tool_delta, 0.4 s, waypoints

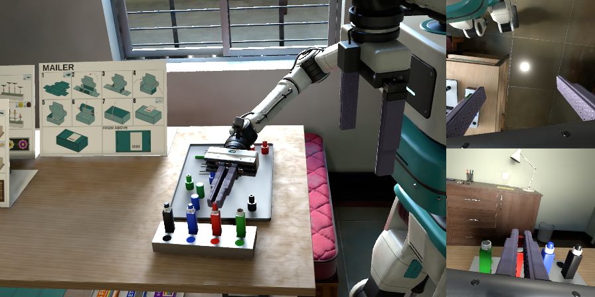R -64 690 941, -29 14 -95, -96 0 29, 10. L 188 391 661, 0 100 0, 16 0 -99, 128. Base. Camera 1591, -3 51 86, 100 7 0

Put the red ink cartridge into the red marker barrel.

R497500501500500501514 L501500500 B499500500
